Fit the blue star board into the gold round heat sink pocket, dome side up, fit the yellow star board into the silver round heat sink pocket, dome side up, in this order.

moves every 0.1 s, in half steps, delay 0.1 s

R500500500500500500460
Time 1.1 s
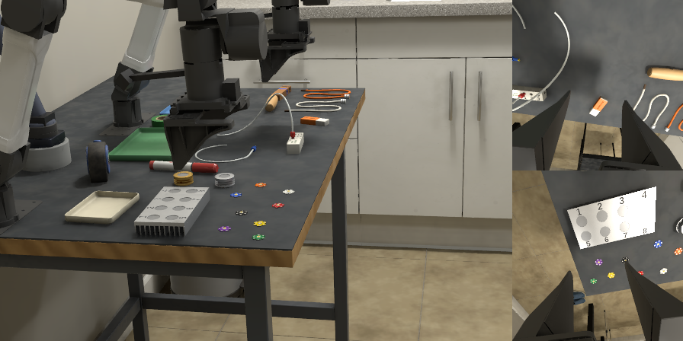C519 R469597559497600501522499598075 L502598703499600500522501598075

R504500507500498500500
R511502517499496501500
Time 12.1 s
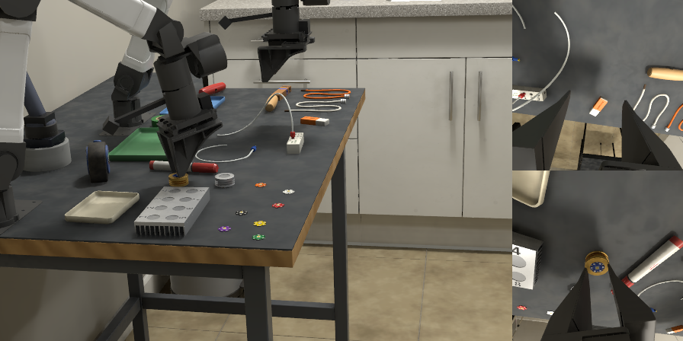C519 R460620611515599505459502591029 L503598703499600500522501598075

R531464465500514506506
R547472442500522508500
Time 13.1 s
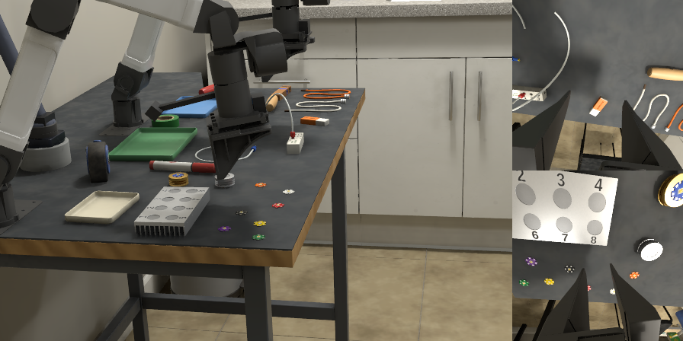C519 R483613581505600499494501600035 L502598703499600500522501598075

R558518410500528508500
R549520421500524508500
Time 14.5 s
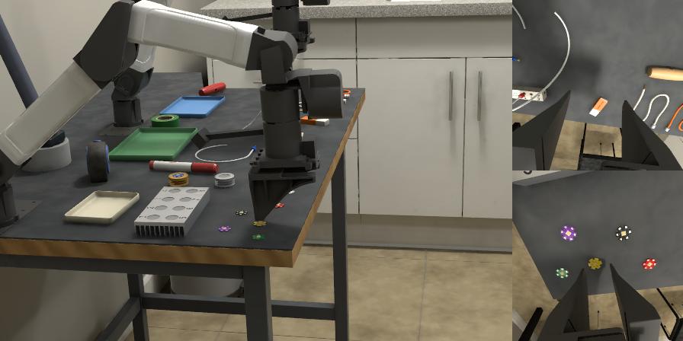C519 R497621559498600498517502599035 L503598703499600500522501598075

R495528489500502506500
R496526490
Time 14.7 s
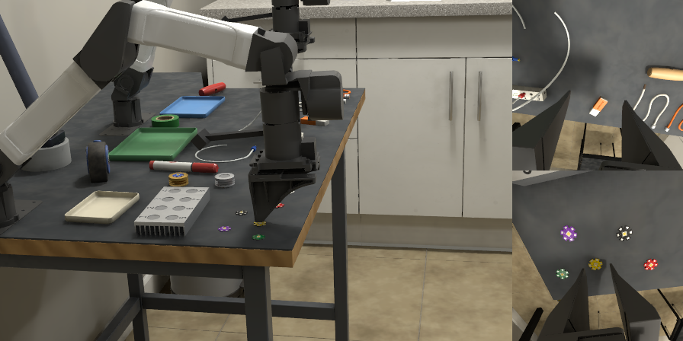C519 R496622559497600499517502599035 L503598703499600500522501598075

hold
hold
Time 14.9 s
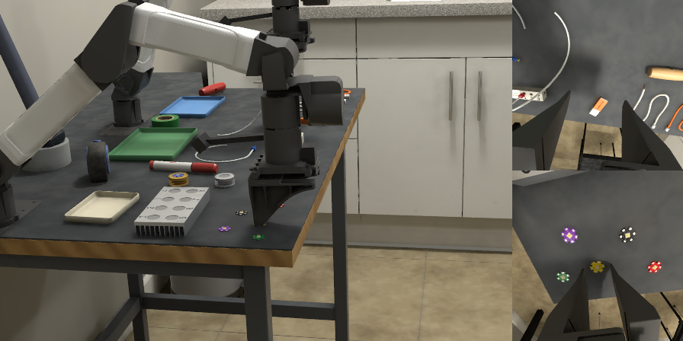C519 R496624559496600499517502598035 L503598703499600500522501598075

hold
R500518492
R502522493
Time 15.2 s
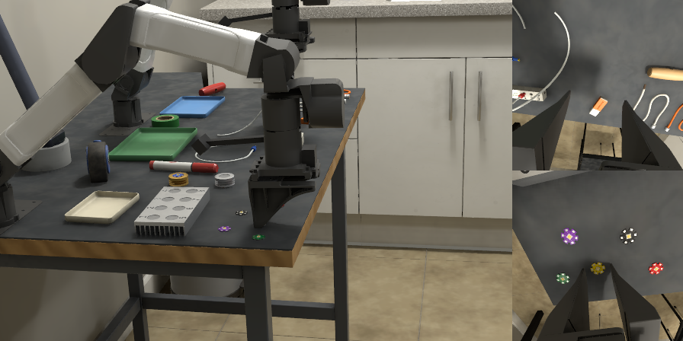C519 R496624559496600499517502598035 L503598703499600500522501598075

R502522493
R502520493499500501482
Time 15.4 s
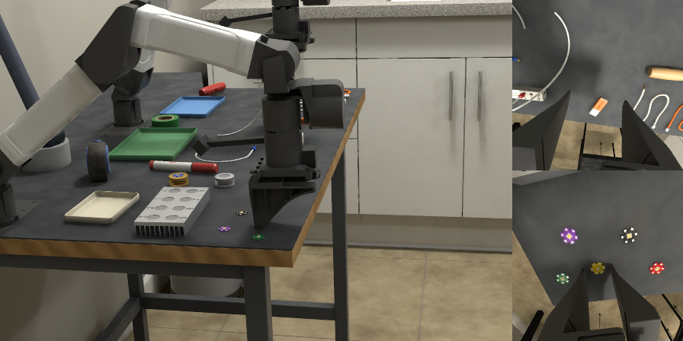C519 R496624558496600499518502598035 L503598703499600500522501598075

hold
hold
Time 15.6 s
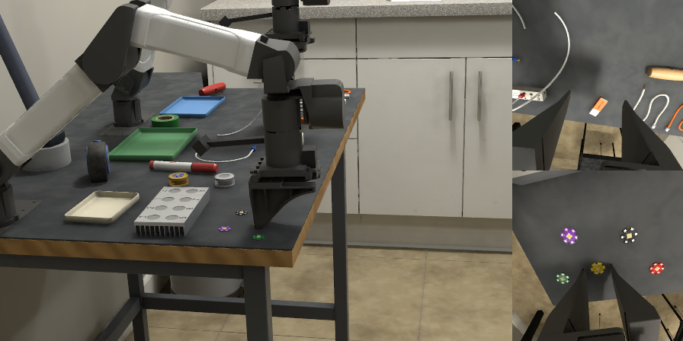C519 R496624558496600498517503598020 L502598703499600500522501598075

hold
hold
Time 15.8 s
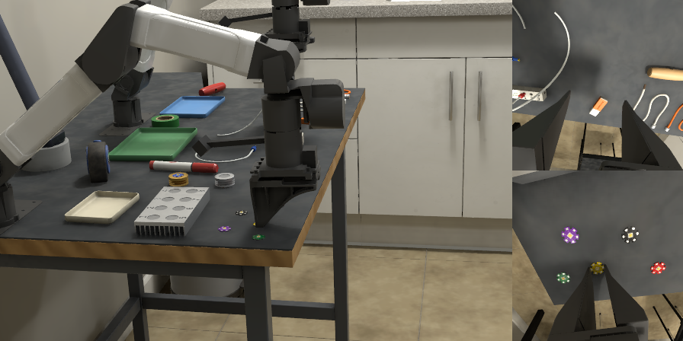C519 R496624558496600498518502598019 L503598703499600500522501598075

R500520494501500501497
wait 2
R499500496
R499480499
R495454515500492497500
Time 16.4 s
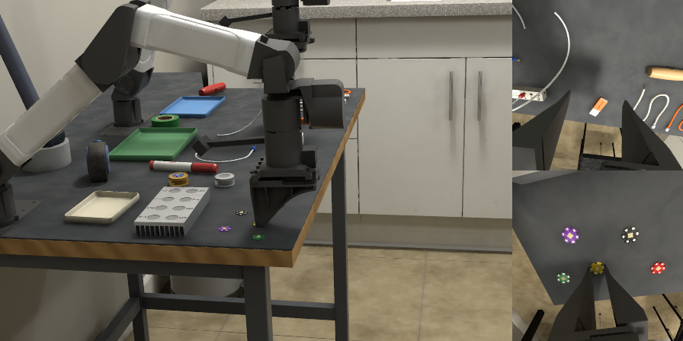C519 R496623558495600499517502598019 L503598703499600500522501598075

R495436538500484489500
R487432568500474483500
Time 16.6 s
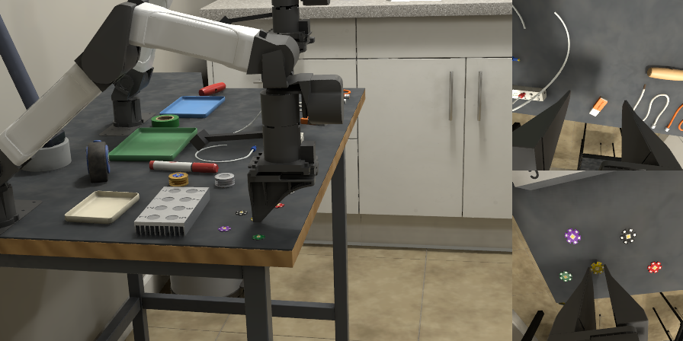C519 R496620560497600498515502599019 L502598703499600500522501598075

R475438598502470482500
R466456618502468484500
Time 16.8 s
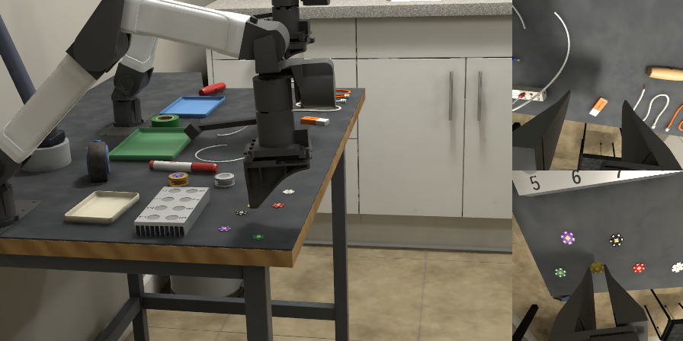C519 R494615567503600498506501600019 L503598703499600500522501598075

R458472628502468484500
R456482628502468484500
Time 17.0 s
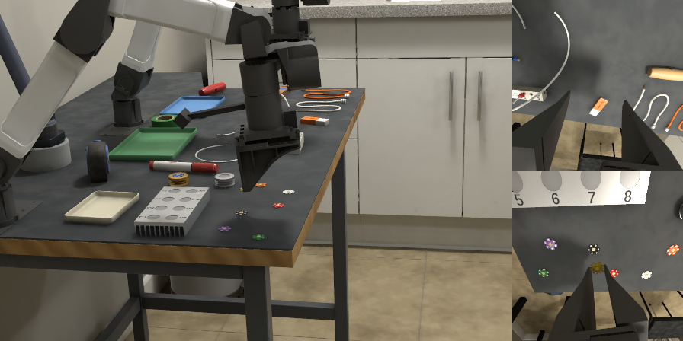C519 R491612578508600499497501600019 L503598703499600500522501598075

R456490622500468486500
R460494615500470486500
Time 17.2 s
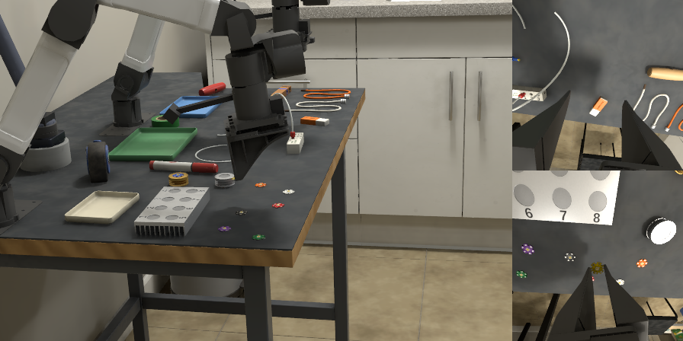C519 R488612588512599500487501599019 L503598703499600500522501598075

R465498605500472486500
R472502587502478487500
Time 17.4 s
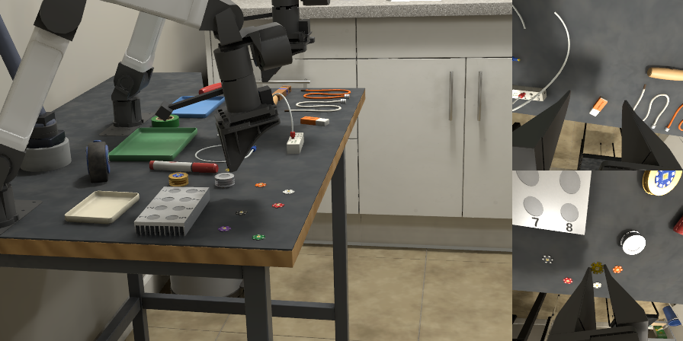C519 R485612598515599502478502598019 L503598703499600500522501598075

R478506567502484490500
R486510543500490492500
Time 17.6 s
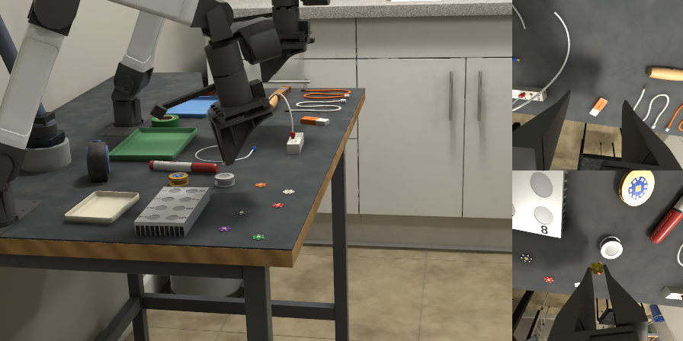C519 R483613604518598504473501596019 L503598703499600500522501598075

R488514525499494496500
R491514514
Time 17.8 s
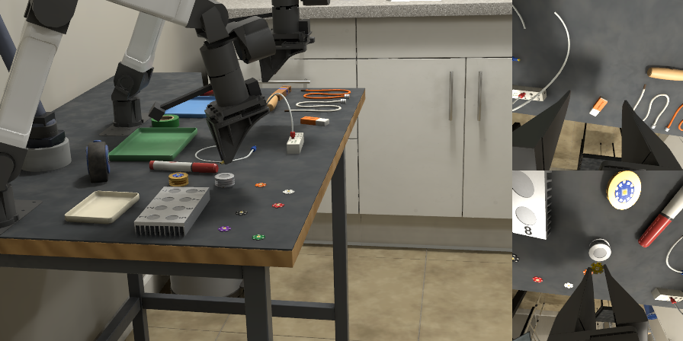C519 R482615607519598504470502595019 L502598703499600500522501598075

R497508508500500497500
R500504506
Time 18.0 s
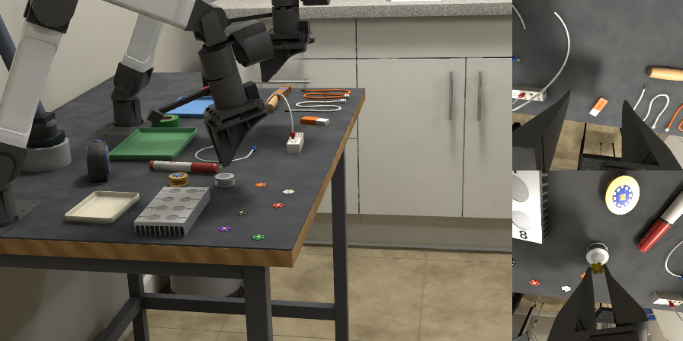C519 R481616607519598504470502595019 L502598703499600500522501598075

R498502504
hold
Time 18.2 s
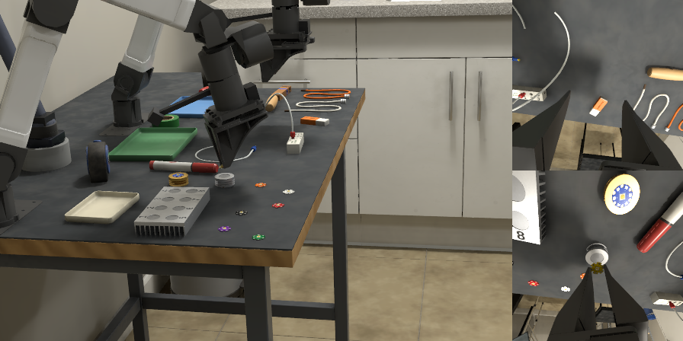C519 R482616608519598504470502595019 L503598703499600500522501598075

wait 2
R500504503
R500510503500500497500
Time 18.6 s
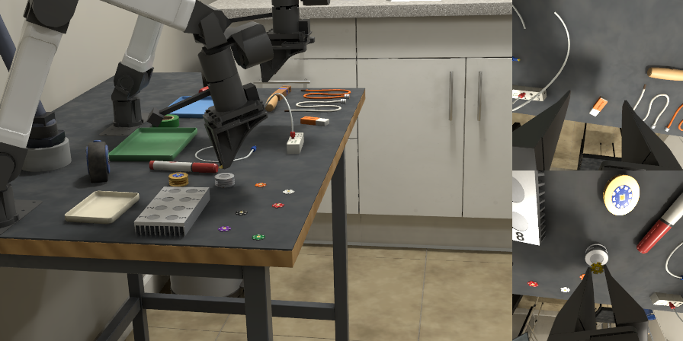C519 R481617608519598504470502595019 L503598703499600500522501598075

R500512503
R500514503499500496500
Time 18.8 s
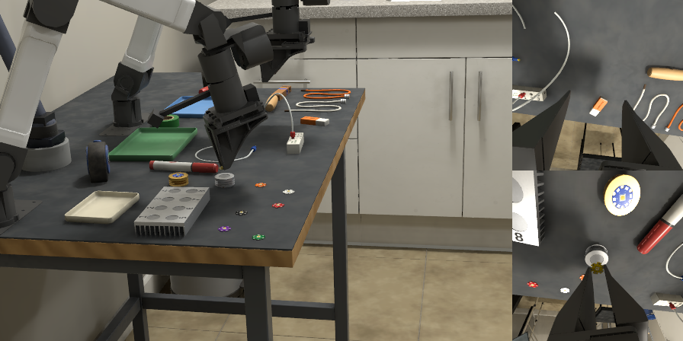C519 R482618608519598504470502595019 L503598703499600500522501598075

hold
R500506503500500497500
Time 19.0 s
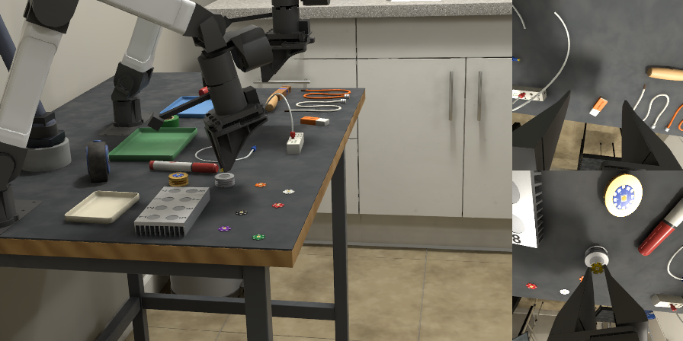C519 R482619608520598504470502595019 L503598703499600500522501598075

R500500503
hold
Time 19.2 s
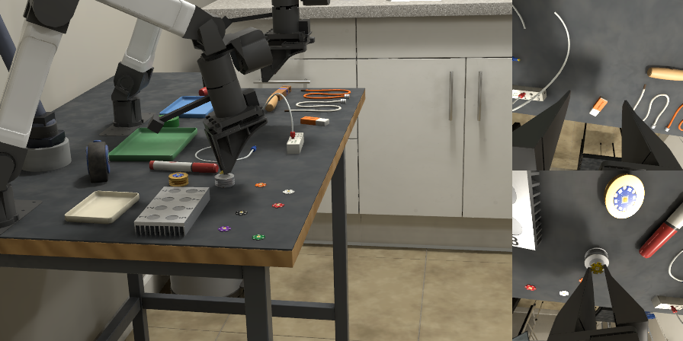C519 R482619608520598504470502595019 L503598703499600500522501598075

hold
R499502501
R500506503
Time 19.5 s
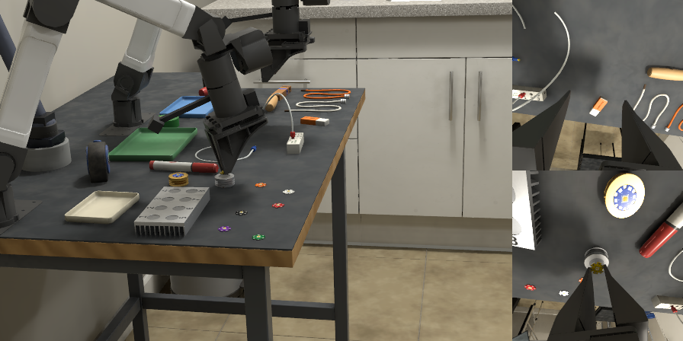C519 R482619608521598504470502595019 L503598703499600500522501598075

R500508503
R500508503500500497500
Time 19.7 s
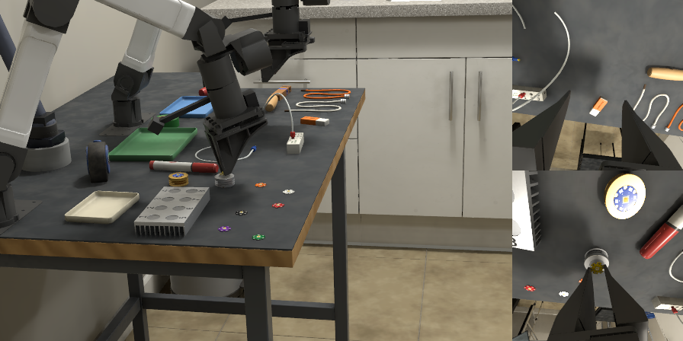C519 R482620608521598504470502595019 L503598703499600500522501598075

hold
hold
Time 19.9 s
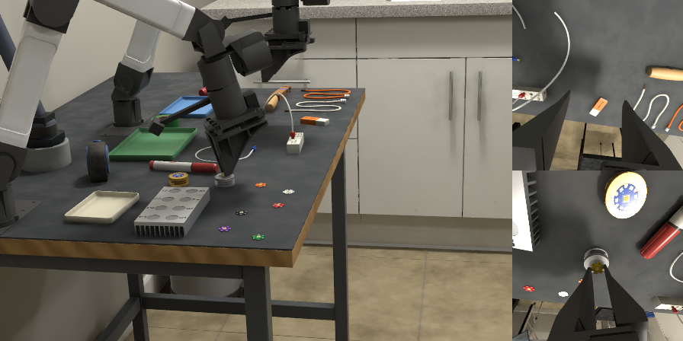C519 R482620608521598504470502595019 L503598703499600500522501598075

hold
R500498503
R500496503
R494496500499500501500
R486496497497500506500
R484496498
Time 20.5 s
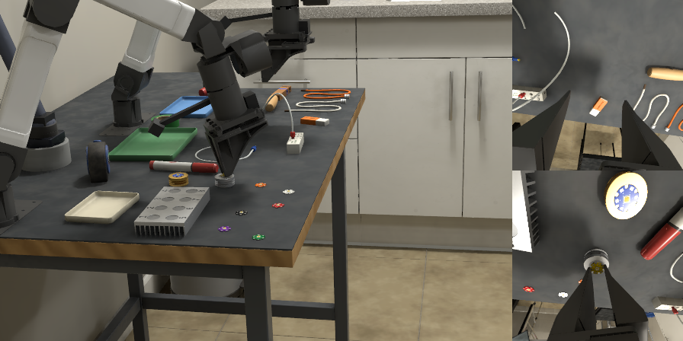C519 R482620608521598504470502595019 L503598703499600500522501598075

hold
hold
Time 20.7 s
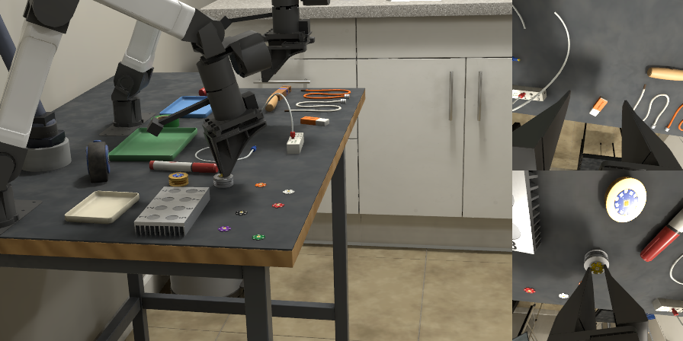C519 R481620608520598504470502595019 L503598703499600500522501598075

hold
R499494501500502500500
R501494501
R496494501499500501500
R489494500498500504500
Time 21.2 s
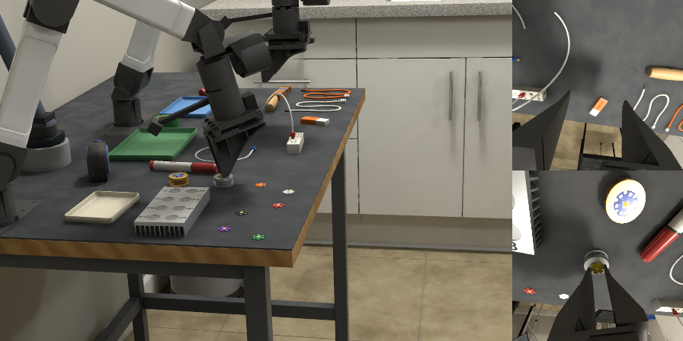C519 R481620608519598504470502595019 L503598703499600500522501598075

R490494498
hold
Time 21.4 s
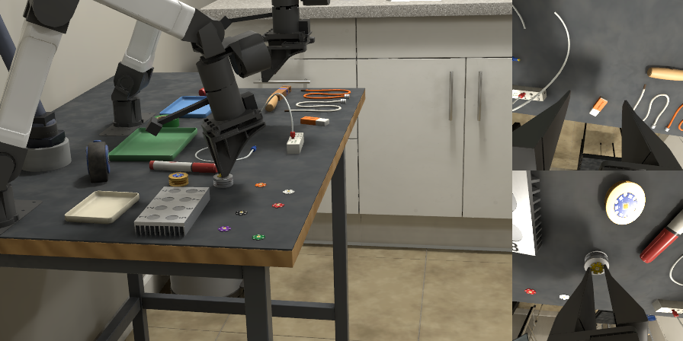C519 R480620607519598504470502595019 L503598703499600500522501598075

hold
R492494500498500504510
hold
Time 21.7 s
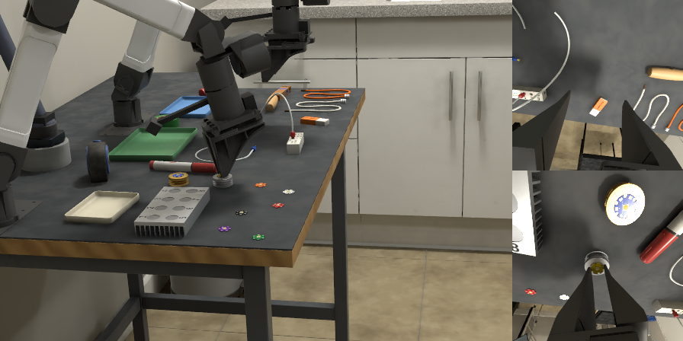C519 R480620607519598504470502595019 L503598703499600500522501598075

hold
hold
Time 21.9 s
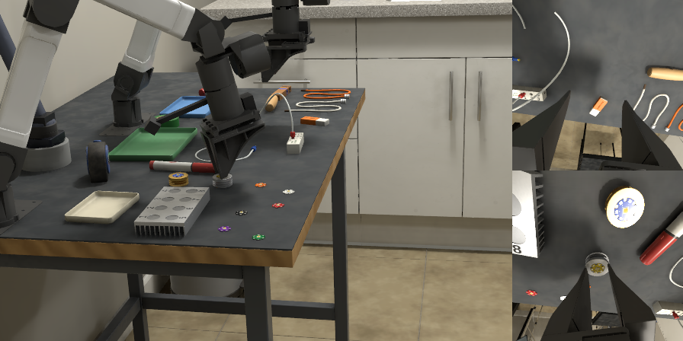C519 R479620607517599503470502595029 L503598703499600500522501598075

R503494503
hold
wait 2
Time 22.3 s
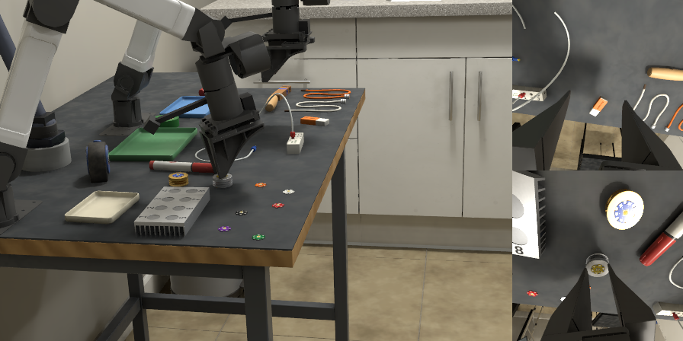C519 R479620607517599503470502595029 L503598703499600500522501598075

R504482499501502499500
R507468496
R503452497
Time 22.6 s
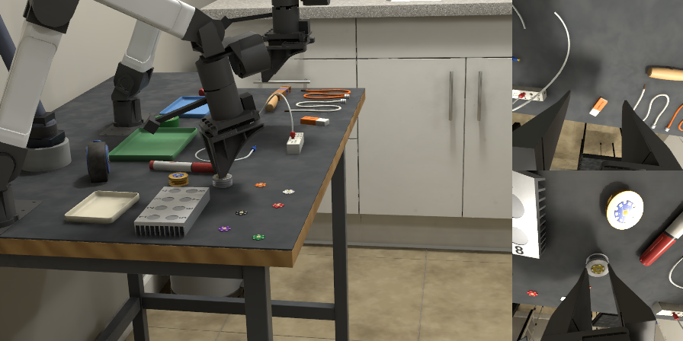C519 R479619607517599503470502595029 L503598703499600500522501598075

R500438497501500499540
R492422494500500500540
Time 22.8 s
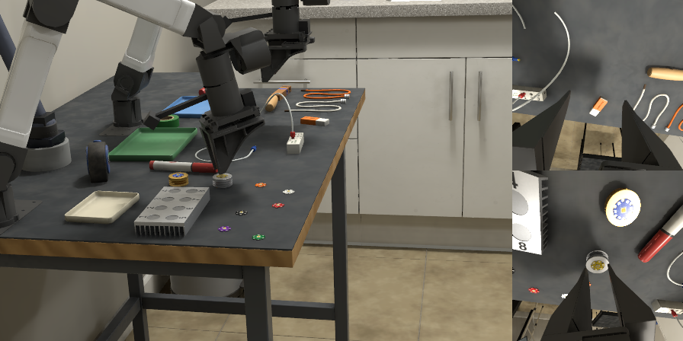C519 R479617606516599503470502595030 L503598703499600500522501598075

R486412494501500501535
R480416491
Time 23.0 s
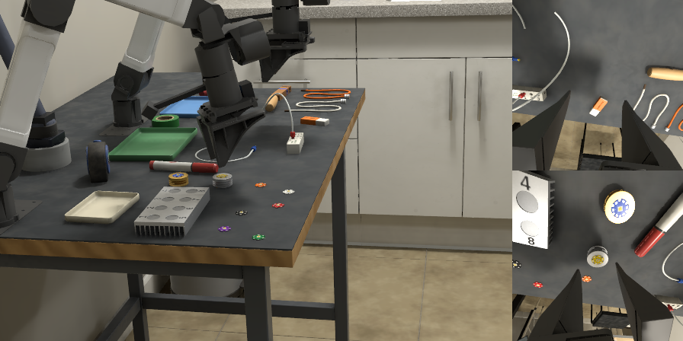C519 R478611606515599502470502595072 L503598703499600500522501598075

R478424491
R479438492501500499500
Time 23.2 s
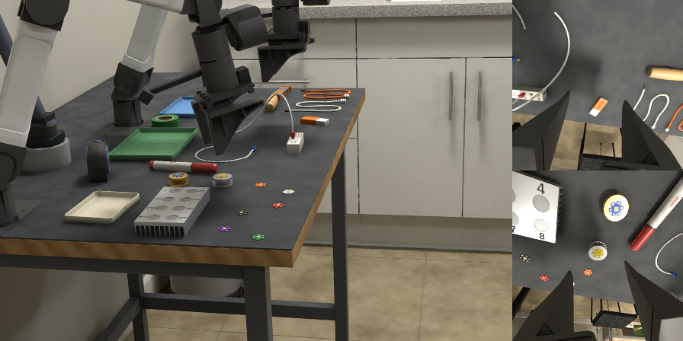C519 R476605605514599502470502595075 L503598703499600500522501598075

R486452494
R493466496
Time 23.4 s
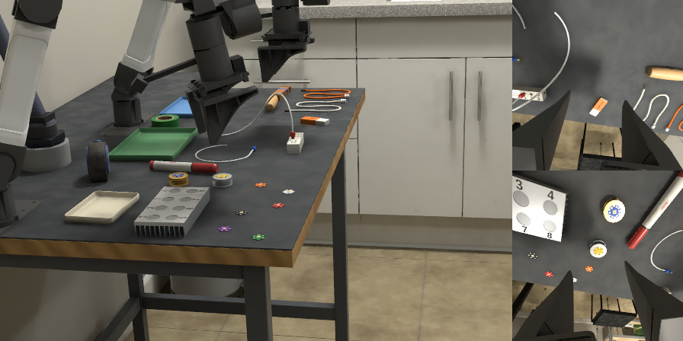C519 R474601605514599502470502595075 L503598703499600500522501598075

hold
hold
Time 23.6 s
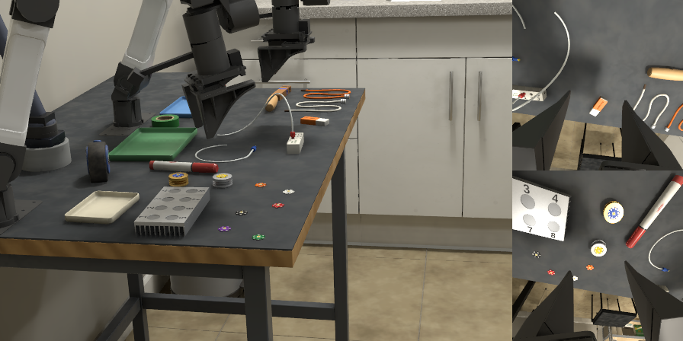C519 R473599604513599502470502595075 L503598703499600500522501598075

hold
hold
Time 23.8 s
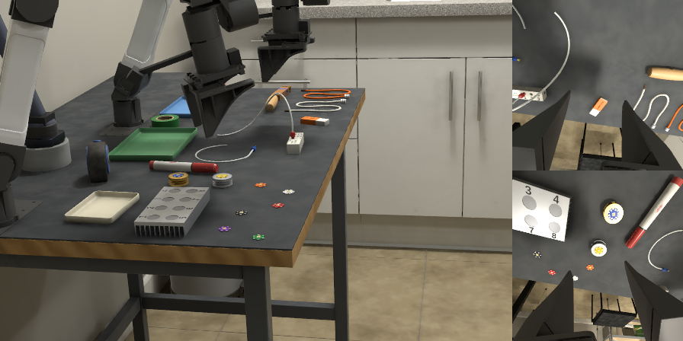C519 R473599604513599502470502595075 L503598703499600500522501598075

hold
hold
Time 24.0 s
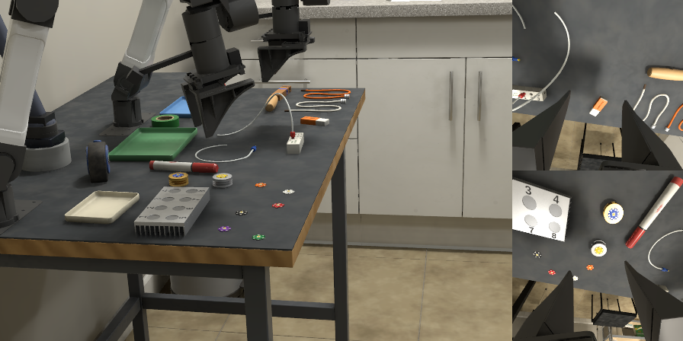C519 R473599604513599502470502595075 L503598703499600500522501598075

hold
hold
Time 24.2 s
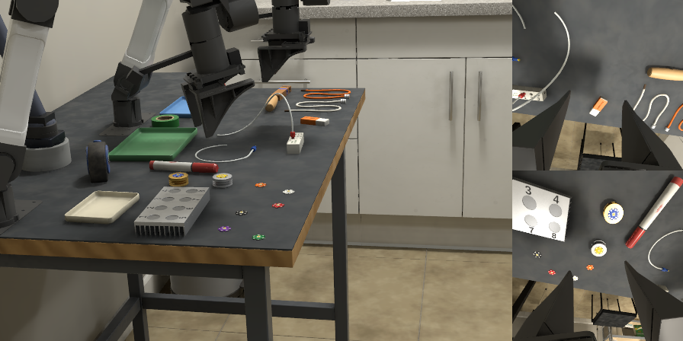C519 R473599604513599502470502595075 L503598703499600500522501598075

hold
hold
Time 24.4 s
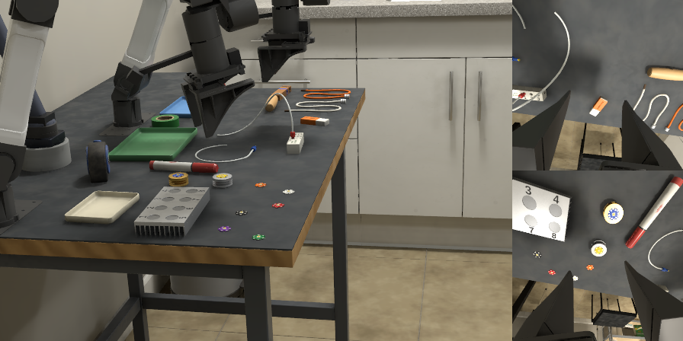C519 R473599604513599502470502595075 L503598703499600500522501598075

done
